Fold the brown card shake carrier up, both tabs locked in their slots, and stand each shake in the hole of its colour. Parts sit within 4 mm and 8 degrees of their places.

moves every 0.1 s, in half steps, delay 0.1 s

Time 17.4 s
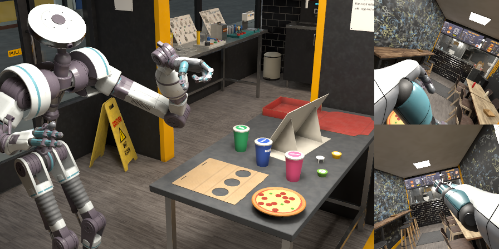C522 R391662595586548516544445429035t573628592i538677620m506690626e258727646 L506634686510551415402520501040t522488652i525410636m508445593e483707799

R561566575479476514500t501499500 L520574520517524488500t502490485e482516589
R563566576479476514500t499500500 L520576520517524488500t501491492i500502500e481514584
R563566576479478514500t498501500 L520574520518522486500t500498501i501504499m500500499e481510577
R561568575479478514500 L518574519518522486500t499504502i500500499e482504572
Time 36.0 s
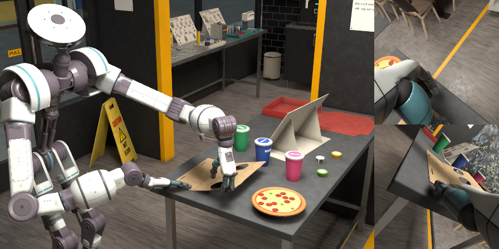C522 R470777701526596498580480557035t572628592i538678619m506690626e332746644 L527740680472589535453455576052t521478653i530406655m506406654e487698785

L512498481515466507500
L511498483517466508500
L511500483517468508500
L511514483515474509500
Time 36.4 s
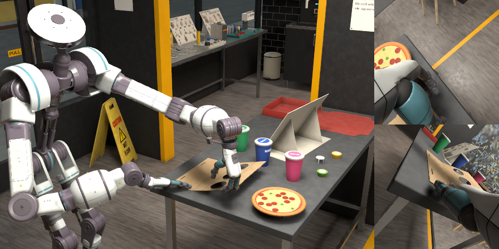C522 R470777701526596498580480557035t572628592i538677619m506690626e332746644 L528739676458583537440444557052t521478653i530406655m506406654e487695775

L513530487514482511500
Ri501482517 L513550490513490513500
L512558491512496514500
L509550492509500512500
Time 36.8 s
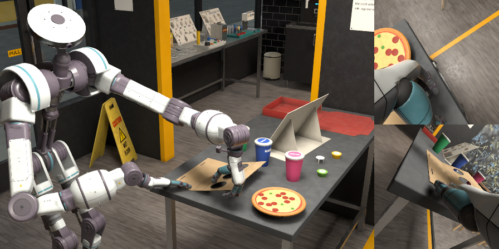C522 R470777701526596498580480557035t572628592i538678619m506690626e332746644 L530745674446575539439434544052t521478653i530406655m506406654e485692764

L506534495505500506500
L504520498503500502500
Rm500496505
hold
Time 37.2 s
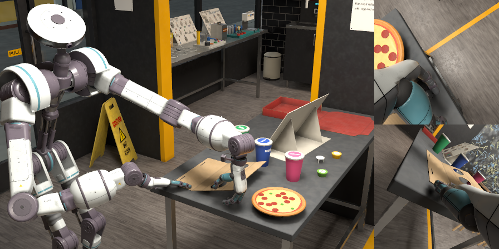C522 R470777701526596498580480557035t572628592i538678619m506690626e332746644 L530751674442571541443429541052t521478653i530406655m506406654e482691755

hold
hold
Rm500496504 L511502511t500496500i500503500m500503500
L520502526t500495500i500505500m500505500
L531502539t500495500i500505500
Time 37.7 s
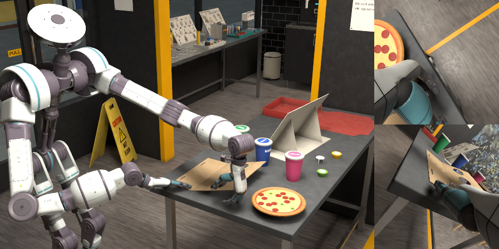C522 R470777701526596498580480557035t572628592i538678619m506690626e332746644 L531751674443571541443429542052t521478653i530406655m506406654e482691756

Ri501481517 L533504543t500496500i500505500m500505500
L536504545t500496500i500505500m500505500
L536504545i500505500
L535502542t500496500i500505500m500505500e514490528
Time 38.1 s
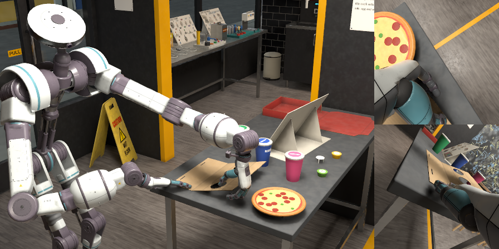C522 R470777701526596498580480557035t572628592i538677619m506689626e332746644 L537751683443571541442430542039t521472653i530413655m506413654e484691761

L535502542t500496500i500505500m500505500e512488527
L530502536t500496500i500505500
L522502527t500496500i500505500m500505500
Lt500496500i500505500m500505500
